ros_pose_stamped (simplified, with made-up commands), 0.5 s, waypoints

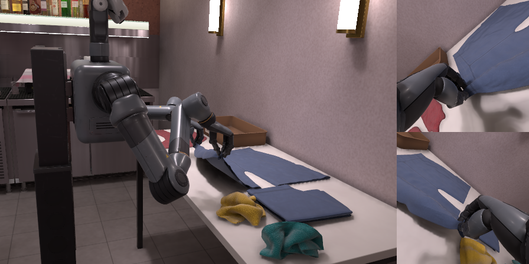R 471 -87 959, 4 0 -100, 100 2 4, 0, tips 17 44 121, 25 58 124, 6 56 124, -13 52 121. L 541 343 866, 3 1 -100, -100 -2 -3, 2, tips 18 -41 122, 25 -60 125, 6 -59 125, -13 -53 121. Base. Camera -94 -1245 1367, 37 90 -25, 93 -37 4
right_pose: {position: {x: 0.4709, y: -0.0875, z: 0.9587}, orientation: {x: 0.701, y: 0.713, z: 0.013, w: 0.016}}
right_gripper: {position: 0.0000}
right_thumb: {thumb_x: 0.0172, thumb_y: 0.0443, thumb_z: 0.1210}
right_index: {index_x: 0.0245, index_y: 0.0581, index_z: 0.1243}
right_middle: {middle_x: 0.0056, middle_y: 0.0560, middle_z: 0.1243}
right_ring: {ring_x: -0.0130, ring_y: 0.0520, ring_z: 0.1213}
left_pose: {position: {x: 0.5414, y: 0.3428, z: 0.8657}, orientation: {x: -0.715, y: 0.698, z: -0.009, w: 0.014}}
left_gripper: {position: 0.0016}
left_thumb: {thumb_x: 0.0179, thumb_y: -0.0414, thumb_z: 0.1217}
left_index: {index_x: 0.0247, index_y: -0.0601, index_z: 0.1248}
left_middle: {middle_x: 0.0056, middle_y: -0.0591, middle_z: 0.1246}
left_ring: {ring_x: -0.0131, ring_y: -0.0533, ring_z: 0.1211}
base: {forward: 0.0000, left: 0.0000, turn_left: 0.000}

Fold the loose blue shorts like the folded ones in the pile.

right_pose: {position: {x: 0.5203, y: -0.0862, z: 1.0014}, orientation: {x: 0.700, y: 0.713, z: 0.024, w: 0.024}}
right_thumb: {thumb_x: 0.0212, thumb_y: 0.0702, thumb_z: 0.1070}
right_index: {index_x: 0.0225, index_y: 0.0392, index_z: 0.1160}
right_middle: {middle_x: 0.0056, middle_y: 0.0472, middle_z: 0.1199}
right_ring: {ring_x: -0.0132, ring_y: 0.0519, ring_z: 0.1213}
left_pose: {position: {x: 0.5529, y: 0.3422, z: 0.8812}, orientation: {x: -0.715, y: 0.698, z: -0.019, w: 0.026}}
left_gripper: {position: 0.0000}
left_thumb: {thumb_x: 0.0209, thumb_y: -0.0687, thumb_z: 0.1074}
left_index: {index_x: 0.0227, index_y: -0.0404, index_z: 0.1165}
left_middle: {middle_x: 0.0056, middle_y: -0.0489, middle_z: 0.1202}
left_ring: {ring_x: -0.0133, ring_y: -0.0541, ring_z: 0.1211}
